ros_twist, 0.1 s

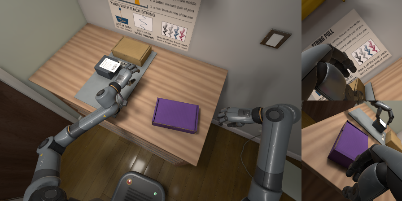R 609 -299 982, 1 2 -100, 3 100 2, 19, tips 16 29 123, 25 65 125, 6 65 124, -14 65 121. L 709 213 995, 71 -13 -70, -69 12 -72, 40, tips 17 -18 124, 26 -75 125, 6 -75 125, -15 -75 121. Base. Camera 301 -60 1636, 41 19 -89, 36 -93 -3

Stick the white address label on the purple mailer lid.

right_twist: {linear: {x: 0.000, y: 0.000, z: 0.000}, angular: {x: 0.00, y: 0.00, z: 0.00}}
right_gripper: {position: 0.020}
right_thumb: {thumb_x: 0.000, thumb_y: 0.000, thumb_z: 0.000}
right_index: {index_x: 0.000, index_y: 0.000, index_z: 0.000}
right_middle: {middle_x: 0.000, middle_y: 0.000, middle_z: 0.000}
right_ring: {ring_x: 0.000, ring_y: 0.000, ring_z: 0.000}
left_twist: {linear: {x: 0.000, y: 0.000, z: 0.000}, angular: {x: 0.00, y: 0.00, z: 0.00}}
left_gripper: {position: 0.040}
left_thumb: {thumb_x: 0.000, thumb_y: 0.000, thumb_z: 0.000}
left_index: {index_x: 0.000, index_y: 0.000, index_z: 0.000}
left_middle: {middle_x: 0.000, middle_y: 0.000, middle_z: 0.000}
left_ring: {ring_x: 0.000, ring_y: 0.000, ring_z: 0.000}
cmd_vel: {linear: {x: 0.036, y: 0.001}, angular: {z: 0.50}}
